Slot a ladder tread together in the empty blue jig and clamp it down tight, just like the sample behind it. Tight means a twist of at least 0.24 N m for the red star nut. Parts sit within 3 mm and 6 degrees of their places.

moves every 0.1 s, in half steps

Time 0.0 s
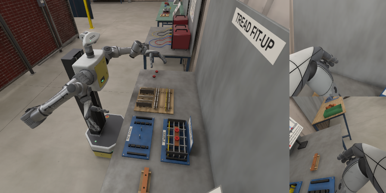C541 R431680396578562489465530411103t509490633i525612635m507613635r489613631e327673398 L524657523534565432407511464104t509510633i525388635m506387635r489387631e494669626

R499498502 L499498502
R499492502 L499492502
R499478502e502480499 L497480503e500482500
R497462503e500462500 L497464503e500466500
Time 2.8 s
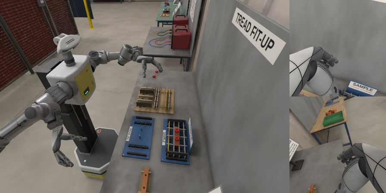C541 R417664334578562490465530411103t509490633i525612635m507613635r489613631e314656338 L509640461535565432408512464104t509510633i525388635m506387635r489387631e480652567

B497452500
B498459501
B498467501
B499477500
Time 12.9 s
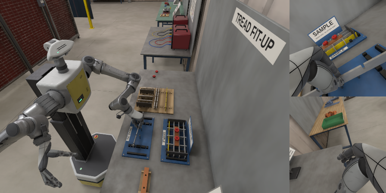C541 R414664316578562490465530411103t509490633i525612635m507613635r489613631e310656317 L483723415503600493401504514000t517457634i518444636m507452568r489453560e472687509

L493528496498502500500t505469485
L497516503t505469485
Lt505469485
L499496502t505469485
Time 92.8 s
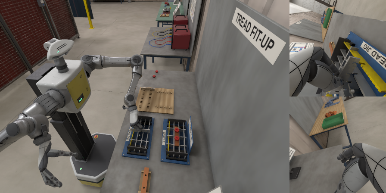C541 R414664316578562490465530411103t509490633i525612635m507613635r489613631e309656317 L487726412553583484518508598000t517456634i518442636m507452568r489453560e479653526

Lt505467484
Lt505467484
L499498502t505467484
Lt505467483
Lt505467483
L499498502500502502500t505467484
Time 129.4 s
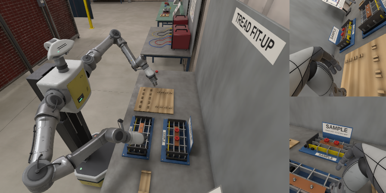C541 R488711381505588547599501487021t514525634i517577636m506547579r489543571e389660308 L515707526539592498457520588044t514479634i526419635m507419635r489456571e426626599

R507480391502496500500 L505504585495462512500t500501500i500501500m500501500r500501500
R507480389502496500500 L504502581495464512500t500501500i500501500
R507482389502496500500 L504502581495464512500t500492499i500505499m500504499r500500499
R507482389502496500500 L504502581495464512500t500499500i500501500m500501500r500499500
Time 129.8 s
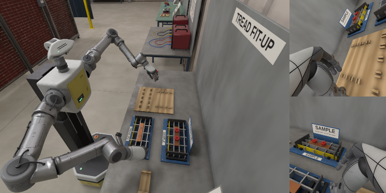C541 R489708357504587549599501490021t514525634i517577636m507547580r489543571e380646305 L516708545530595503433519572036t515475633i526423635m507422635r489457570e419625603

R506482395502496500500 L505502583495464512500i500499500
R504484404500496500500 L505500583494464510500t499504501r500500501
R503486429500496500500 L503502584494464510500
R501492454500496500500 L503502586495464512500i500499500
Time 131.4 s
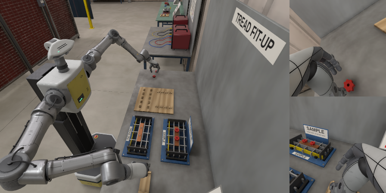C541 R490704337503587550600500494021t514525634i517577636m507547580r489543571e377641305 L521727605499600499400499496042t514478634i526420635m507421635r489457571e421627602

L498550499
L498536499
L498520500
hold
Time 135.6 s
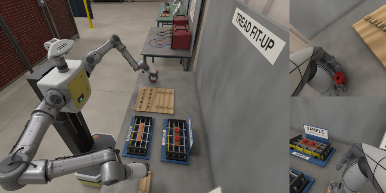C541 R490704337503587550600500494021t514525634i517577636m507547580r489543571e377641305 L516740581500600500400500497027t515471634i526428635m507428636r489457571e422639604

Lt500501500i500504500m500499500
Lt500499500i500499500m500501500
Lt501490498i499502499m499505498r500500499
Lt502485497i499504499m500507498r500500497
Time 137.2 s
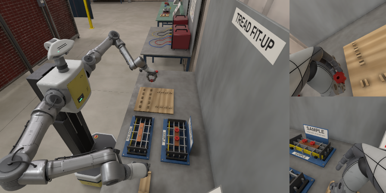C541 R490704337503587550600500494021t514525634i517577636m507547580r489543571e377641305 L511718550501600500400501490024t515469634i526429635m507429635r489454561e422630602

L481500391500494502500t501480494e565514471
L481498393500494502500t501480494
L481498393498494500500t501480494
L483498393498494500500t501480494
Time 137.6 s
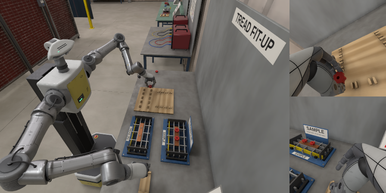C541 R490704337503587550600500494021t514525634i517577636m507547580r489543571e377641305 L507718527500600500401500485024t515469634i526429635m507429635r489453560e435634596

L483498393500494500500t501480494e581522446
L481498393500494500500t501480494e582520440
L481500393500496500500t501480494e581522430
L481500393500496500500t501480494e581524420
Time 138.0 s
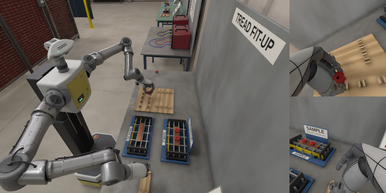C541 R490705337503587550600500494021t514525634i517577636m507547580r489543571e377641305 L503718507501600500402501481024t515469634i526429635m507429635r489453560e452639583

L481498393500494502500t501480494e579524412
L481498393500494502500t501480494e575522405
L481500393500494500500t501480494e569518400
L481498393500494500500t501480493e563516397
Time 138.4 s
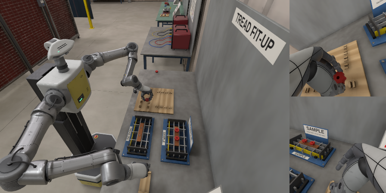C541 R490705337503587550600500494021t514525634i517577636m507547580r489543571e377641305 L499718480500600500403500476024t515469634i526429635m507429635r489453560e467643563

L482498395500496500500t501480494e553516394
L482496395500496500500t501480494e547514393
L482498395500494500500t501480494i498510497e539516387
L482498395500494498500t501480494e530514385
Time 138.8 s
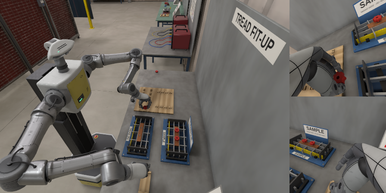C541 R490705337503587550600500494021t514525634i517577636m507547580r489543571e377641305 L495718460500600500404500473024t515469634i526429635m507429635r489453560e477646539

L482498395498494499500t501480494
L482498395498494500500t501480494
L482498397500494500500t500480494
L482498395500494500500t500480494e500512386
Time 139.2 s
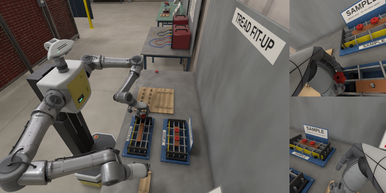C541 R490705337503587550600500494021t514525634i517577636m507547580r489543571e377641305 L491718434500600501405500468024t515469634i526429635m507429635r489453560e480650515

L481498393t500480494e493486384
L482498395498496499500t500480494e486472382
L481498400498494499500t500480494e480488388
L484506411498494499500t500480494e476508405
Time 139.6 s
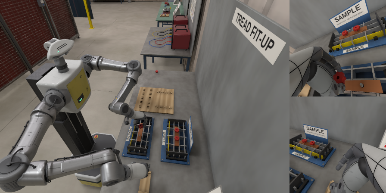C541 R490705337503587550600500494021t514525634i517577636m507547580r489543571e377641305 L486719411500600500407500464024t515469634i526429635m507429635r489453560e477647490

L486518429500496498500t500480494
L493522456t500480494
L496522484t500480494
L498514500t500480494
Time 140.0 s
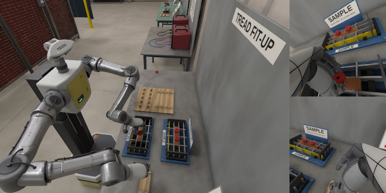C541 R490705337503587550600500494021t514525634i517577636m507547580r489543571e377641305 L485724403500600501407500462024t515469634i526429635m507429635r489453560e473651479

L499504504t500480494
L499498504498500500500t500480494
Lt500480494
Lt500480494
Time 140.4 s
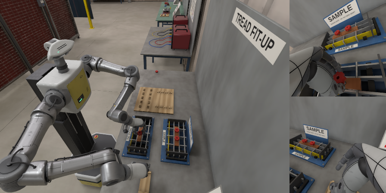C541 R490704337503587550600500494021t514525634i517577636m507547580r489543571e377641305 L485724403500600500407500462024t515469634i526429635m507429635r489453560e473651479

L497502503t500480494
L495504505t500480494
L495506505t500480494
L497508503t500480494
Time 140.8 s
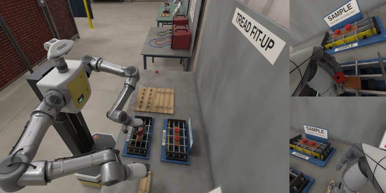C541 R490704337503587550600500494021t514525634i517577636m507547580r489543571e377641305 L485725403500600500407500462024t515469634i526429635m507429635r489453560e473652480

L496508501t500480494
L499508502t500480494
L499504502t500481494
Lt500481494
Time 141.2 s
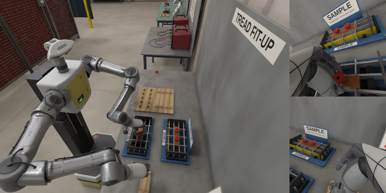C541 R490704337503587550600500494021t514525634i517577636m507547580r489543571e377641305 L485727403500600500407500462024t515469634i526429635m507430635r489453560e473653479

Lt500480494m500509497
Lt500480494
L497500503500506500500t500480494
L499500502500546500500t499480494
L499500502500588500500t499481494e523474564
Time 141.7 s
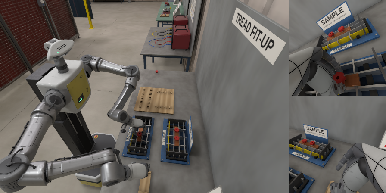C541 R490705337503587550600500494021t514525634i517577636m507547580r489543571e377641305 L485727403500600500401500484024t515469634i526430635m507429635r489453560e474652482

L499500502498608500500t499480494
L499500502498612500500t499480494e523472589
L498498500498612500500t499480494
L496498501500612500500t499480494e512472578
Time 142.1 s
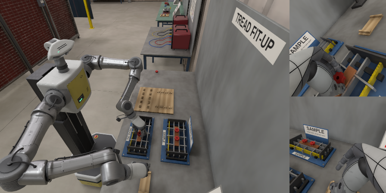C541 R490704337503587550600500494021t514525634i517577636m507547580r489543571e377641305 L485727403501600501415500553024t515469634i526430635m507429635r489453560e479645500

L496500501499614502500t499480494
L496500501499610502500t499480494e498436523
Re504500501 L494500501499594502500t499480494
L494500500499576502500t499480494
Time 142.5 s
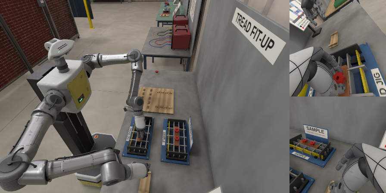C541 R490704337503587550600500494021t514525634i517577636m507547580r489543571e377641305 L485727403501600501485499599024t515470634i526430635m507430635r489453560e478632504

L492502500497568503500t499480494
L497498497496568501500t499479494i499508498e431396344
L500494498498576499500t499479493e442452362
L498494500502586500500t500477493i499506498m500506498e471516412
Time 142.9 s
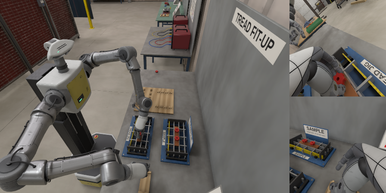C541 R490704337503587550600500494021t514525634i517577636m507547580r489543571e377641305 L485727403501600498538501592024t515472634i526432634m507432635r489453560e468613481

L496496501502598501500t500476493e500566452
L496498501502608501500t500476493i499505499e510598466
L496498501502610500500t500475493e511622462
L496498501504602499500t500482495i499504499m500504498e499630457
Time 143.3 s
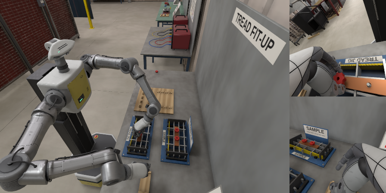C541 R491705337503587550600500494021t514525634i517577636m507547580r489543571e377641305 L485727403500600499593500538024t515471634i526431635m507431635r489453560e469630473

L498498500504562499500t500495499i500502499m500502499
L498498500t500501500i500501499m500501500e496548483
L498498500500500500500t500502500i500500499m500501500e500526500
L500498502500496500500t500501500m500499500e503526505
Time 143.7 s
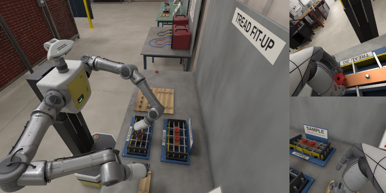C541 R490705337503587550600500494021t514525634i517577636m507547580r489543571e377641305 L485727403500600500598500521028t515474635i526430634m507430635r489453560e469640470

L500498502500496500500t500501500i500499500
L500498502500488500500t500503500i500497501m500497500e505512511
L499500502500452500500t499504500i499494501m500493500r500501503e524502554
L499498504500412500500t500502500i499493501m500494500r500503506
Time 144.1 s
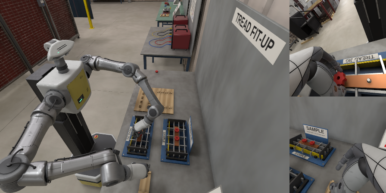C541 R490705337503586550600500494021t514525634i517577636m507547580r489543571e377641305 L485727403500600501590500544036t514477635i526425635m507425635r489454562e471641476

L499494504498394500500i500496500r500503507
L497494503498390499500r500502507
L497496503498390499500t500499499
L496496501498388500500r500500503
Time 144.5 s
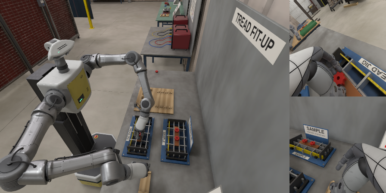C541 R490704337503587550600500494021t514525634i517577636m507547580r489543571e377641305 L485727403500600501529499596037t514476634i526423635m507423635r489457570e476629494

L498496500498388500500t500499500
L498496500498390499500
L497498503498390499500
L497498503500390498500
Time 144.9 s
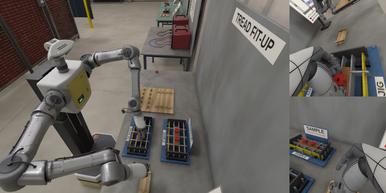C541 R490704337503587550600500494021t514525634i517577636m507547580r489543571e377641305 L485727403498600499450500587037t514476634i526423635m507423635r489457571e472616491

L499498504501390498500
L501498504501388496500e467490420
L499500504503388495500e496540452
L498502507504390499500e512576466
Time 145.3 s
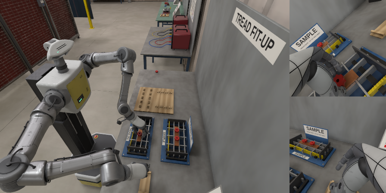C541 R490704337503587550600500494021t514525634i517577636m507547580r489543571e377641305 L485726402499600498403500523037t514476634i526423635m507423635r489457571e467614477

L496502509504390499500
L495500505504396499500t500498500m500501500
L492498500504432499500t500499499i500504500m500504500
L492500502504472499500t500499499m500504500
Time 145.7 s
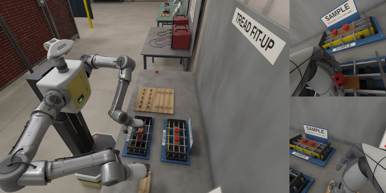C541 R490705337503587550600500494021t514525634i517577636m507547580r489543571e377640305 L485727403499600499407499464034t514475634i526425635m507425635r489457571e465624468

L497500505503492497500t500501500i500504500m500504500
Li500504500m500505500
Lt500501500i500504500
Lt500501500i500504500m499500500
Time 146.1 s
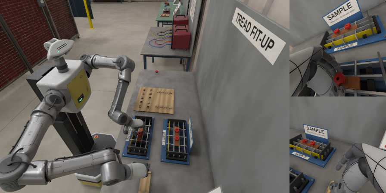C541 R490704337503587550600500494021t514525634i517577636m507547580r489543571e377641305 L485727403500600500408500462030t514476634i526430635m507429635r489457571e464624466

Li500504500m500499500
Lt500498500i499500500m500502500
L497498505t501490499i499503499m500506499r500500498
Lt501483497i499507498m499509497r500500497
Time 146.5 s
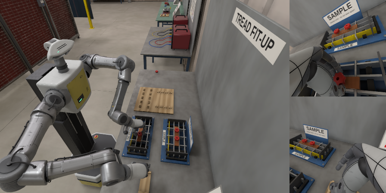C541 R490705337503587550600500494021t514525634i517577636m507547580r489543571e377641305 L485727403500600500407500462026t515472634i526430635m507430636r489457570e464624466

Lt501480495i499510497m499511496r500500497
Lt501482495r500500497
Lt501481495i498511497m500512496r500500497
Lt501481495r500500497
